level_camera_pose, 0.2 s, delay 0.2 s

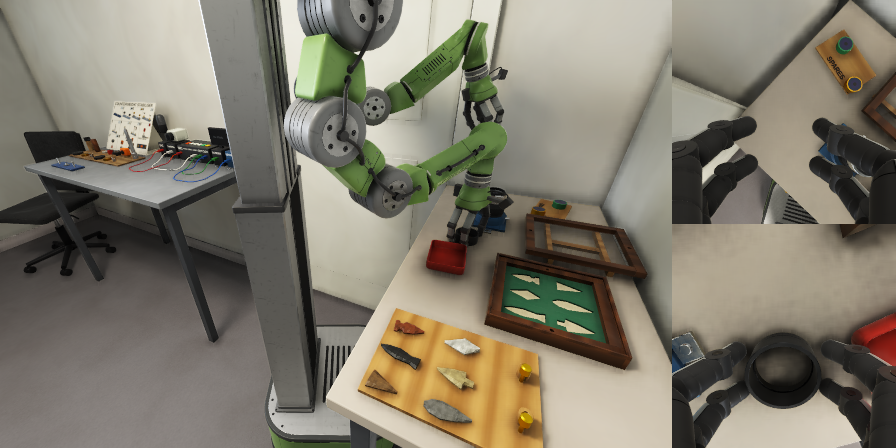R 337 442 704, 0 100 1, -75 0 -66, 61, tips 19 -38 147, 18 38 147, -18 39 147, -18 -38 146. L 452 210 961, 36 93 8, 22 0 -98, 45, tips 18 31 147, 18 -31 146, -18 -31 146, -18 31 146. Base. Camera 459, -2 49 87, 100 4 0
R584611426500600501425500434061t500500500i500500500m500500500r500500500 L613552490536593508522500402045t500500500i500500500m500500500r500500500 B500500500

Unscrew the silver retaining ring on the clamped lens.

R585601426500600501413500451060 L613553490536593508522500402046
